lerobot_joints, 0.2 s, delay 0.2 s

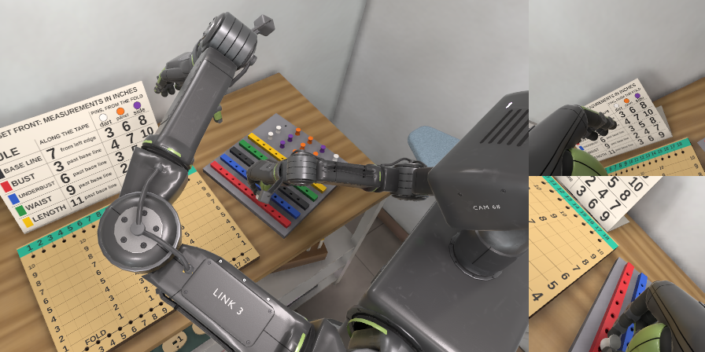R joints 25 25 -44 109 8 -83 48, 476 -119 62, 0 -1 -100, 100 -2 0, 2, tips 15 33 124, 16 56 125, 7 45 63, -10 43 56, -22 41 51. L joints 106 14 -79 81 -111 93 -115, 555 3 430, 0 0 -100, -100 0 0, 96, tips 15 12 123, 21 -106 124, 4 -106 125, -13 -107 122, -28 -104 102. Torso joints 469. Base. Camera 98 374 988, 35 -48 -81, -74 -67 7
{"right_j1.pos": 24.8, "right_j2.pos": 25.3, "right_j3.pos": -44.1, "right_j4.pos": 108.9, "right_j5.pos": 8.0, "right_j6.pos": -82.8, "right_j7.pos": 48.4, "right_grip.pos": 2, "right_thumb_x.pos": 15.0, "right_thumb_y.pos": 33.5, "right_thumb_z.pos": 124.0, "right_index_x.pos": 16.1, "right_index_y.pos": 55.6, "right_index_z.pos": 125.3, "right_middle_x.pos": 6.7, "right_middle_y.pos": 45.1, "right_middle_z.pos": 62.6, "right_ring_x.pos": -10.1, "right_ring_y.pos": 42.9, "right_ring_z.pos": 56.0, "right_little_x.pos": -21.7, "right_little_y.pos": 41.3, "right_little_z.pos": 51.2, "left_j1.pos": 106.1, "left_j2.pos": 13.9, "left_j3.pos": -78.7, "left_j4.pos": 81.5, "left_j5.pos": -111.0, "left_j6.pos": 92.7, "left_j7.pos": -115.0, "left_grip.pos": 100, "left_thumb_x.pos": 15.0, "left_thumb_y.pos": 12.0, "left_thumb_z.pos": 123.1, "left_index_x.pos": 21.1, "left_index_y.pos": -105.6, "left_index_z.pos": 124.2, "left_middle_x.pos": 3.9, "left_middle_y.pos": -106.2, "left_middle_z.pos": 125.3, "left_ring_x.pos": -12.6, "left_ring_y.pos": -106.9, "left_ring_z.pos": 121.5, "left_little_x.pos": -28.2, "left_little_y.pos": -104.4, "left_little_z.pos": 102.2, "t1.pos": 468.5, "forward.pos": 0.0, "left.pos": 0.0, "turn_left.pos": 0.0}

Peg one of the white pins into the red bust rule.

{"right_j1.pos": 23.8, "right_j2.pos": 25.5, "right_j3.pos": -44.2, "right_j4.pos": 107.6, "right_j5.pos": 7.4, "right_j6.pos": -80.6, "right_j7.pos": 48.5, "right_grip.pos": 0, "right_thumb_x.pos": 16.9, "right_thumb_y.pos": 50.1, "right_thumb_z.pos": 118.4, "right_index_x.pos": 19.1, "right_index_y.pos": 38.8, "right_index_z.pos": 118.4, "right_middle_x.pos": 6.7, "right_middle_y.pos": 45.1, "right_middle_z.pos": 62.4, "right_ring_x.pos": -10.4, "right_ring_y.pos": 42.4, "right_ring_z.pos": 56.1, "right_little_x.pos": -21.0, "right_little_y.pos": 40.5, "right_little_z.pos": 52.0, "left_j1.pos": 106.1, "left_j2.pos": 13.9, "left_j3.pos": -78.7, "left_j4.pos": 81.5, "left_j5.pos": -111.0, "left_j6.pos": 92.7, "left_j7.pos": -115.0, "left_grip.pos": 100, "left_thumb_x.pos": 15.0, "left_thumb_y.pos": 12.0, "left_thumb_z.pos": 123.1, "left_index_x.pos": 21.1, "left_index_y.pos": -105.6, "left_index_z.pos": 124.2, "left_middle_x.pos": 3.9, "left_middle_y.pos": -106.2, "left_middle_z.pos": 125.3, "left_ring_x.pos": -12.6, "left_ring_y.pos": -106.9, "left_ring_z.pos": 121.5, "left_little_x.pos": -28.2, "left_little_y.pos": -104.4, "left_little_z.pos": 102.2, "t1.pos": 468.5, "forward.pos": 0.0, "left.pos": 0.0, "turn_left.pos": 0.0}
